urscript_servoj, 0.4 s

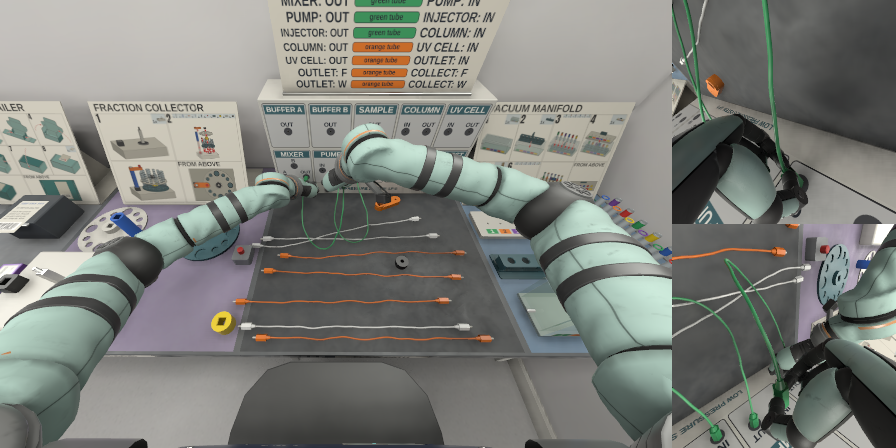R joints 76 36 -60 101 73 -85 -9, 548 -18 1018, 71 -29 -64, 0 91 -41, 3, tips 15 27 91, 15 49 91, 6 38 52. L joints 58 36 -56 80 41 -41 -54, 664 95 923, 94 15 -30, 1 89 46, 1, tips 16 -28 88, 16 -46 89, 5 -38 53. Torso joints 270. Base. Head 0 46. Camera 116 1 1392, 63 0 -78, 0 -100 0
servoj([1.3299, 0.6260, -1.0495, 1.7657, 1.2815, -1.4894, -0.1636]) # right
rq_move(244) # right
set_thumb([0.015, 0.027, 0.091]) # right
set_index([0.015, 0.049, 0.091]) # right
set_middle([0.006, 0.038, 0.052]) # right
servoj([1.0112, 0.6213, -0.9735, 1.3989, 0.7198, -0.7069, -0.9495]) # left
rq_move(251) # left
set_thumb([0.016, -0.028, 0.088]) # left
set_index([0.016, -0.046, 0.089]) # left
set_middle([0.005, -0.038, 0.053]) # left
set_torso([0.270])
set_base([0.000, 0.000, 0.0000])
set_head([0.0011, 0.8016])

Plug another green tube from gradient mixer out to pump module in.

servoj([1.3292, 0.6224, -1.0490, 1.7524, 1.2819, -1.4820, -0.1752]) # right
rq_move(255) # right
set_thumb([0.016, 0.034, 0.088]) # right
set_index([0.016, 0.042, 0.088]) # right
servoj([1.0368, 0.6090, -0.9902, 1.3378, 0.7477, -0.6707, -0.9869]) # left
rq_move(255) # left
set_thumb([0.016, -0.038, 0.085]) # left
set_index([0.018, -0.037, 0.085]) # left
set_middle([0.005, -0.038, 0.054]) # left
set_base([0.000, 0.000, -0.0001])
